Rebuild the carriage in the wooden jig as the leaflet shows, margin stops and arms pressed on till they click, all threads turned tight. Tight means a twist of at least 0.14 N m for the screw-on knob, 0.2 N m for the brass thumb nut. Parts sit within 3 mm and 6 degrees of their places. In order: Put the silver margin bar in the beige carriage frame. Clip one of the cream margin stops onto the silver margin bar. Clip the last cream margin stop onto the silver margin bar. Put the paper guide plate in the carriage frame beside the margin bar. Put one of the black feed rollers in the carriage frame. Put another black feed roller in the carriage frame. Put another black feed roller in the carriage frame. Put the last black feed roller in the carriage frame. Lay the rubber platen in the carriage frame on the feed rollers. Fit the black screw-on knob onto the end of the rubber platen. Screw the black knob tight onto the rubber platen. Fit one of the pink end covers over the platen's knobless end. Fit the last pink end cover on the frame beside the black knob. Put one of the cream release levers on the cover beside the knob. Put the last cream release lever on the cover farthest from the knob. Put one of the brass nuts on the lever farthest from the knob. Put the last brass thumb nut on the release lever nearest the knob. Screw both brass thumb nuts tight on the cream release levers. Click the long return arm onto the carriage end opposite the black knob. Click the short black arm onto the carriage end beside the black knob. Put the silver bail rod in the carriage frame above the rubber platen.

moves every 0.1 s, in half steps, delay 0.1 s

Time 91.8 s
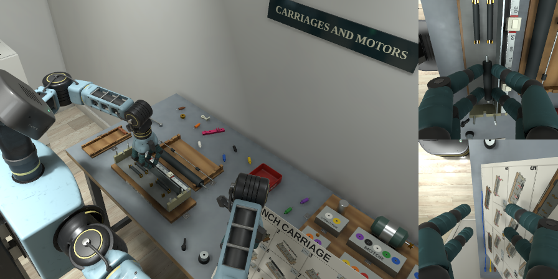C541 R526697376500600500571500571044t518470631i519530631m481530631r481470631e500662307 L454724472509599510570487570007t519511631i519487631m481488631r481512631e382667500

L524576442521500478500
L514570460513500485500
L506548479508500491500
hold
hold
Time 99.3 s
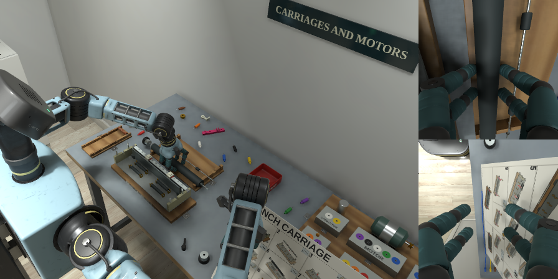C541 R526697376500600500571500571044t518470631i519530631m481530631r481470631e500662307 L473747500514598515569479569025t519520631i519479631m481479631r481520631e390676496

hold
L497498497m500523490
hold
Li500521491m500520491
L497496500
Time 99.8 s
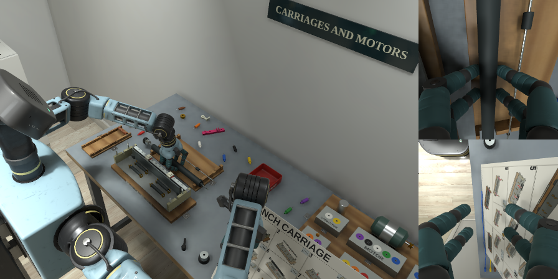C541 R526697376500600500571500571044t518470631i519530631m481530631r481470631e500662307 L473748499515598515569479569017t519516629i519483630m481483630r481517630e390676496

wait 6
L498498499
L498490499
L498478499
L496454499t500488496m500520491r500481492
L494430498501500498500
L483408486507500495500
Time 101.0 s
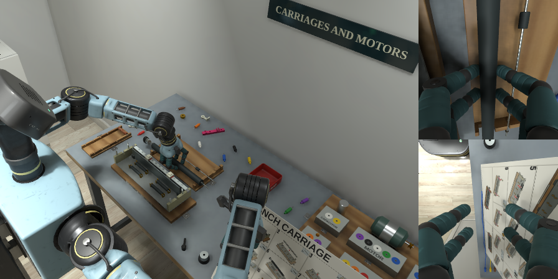C541 R526697376500600500571500571044t518470631i519530631m481530631r481470631e500662307 L473745499515598515569479569017t519516629i519483630m481483630r481517630e390675496

L464400465512500489500
L442404445515500484500
L424416428518500481500
L415428418520500482500
L412440412520500482500
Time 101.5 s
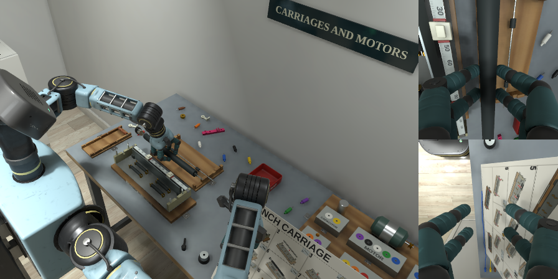C541 R526697376499600500571500571044t518470631i519530631m481530631r481470631e500662307 L464725490524594524566466567017t519516630i519483630m481483630r481516630e377667501

L416472416520500482500
L429522429515500484500
L448562450512500489500e483530502
L469584472e496536499
L486572489e505528497
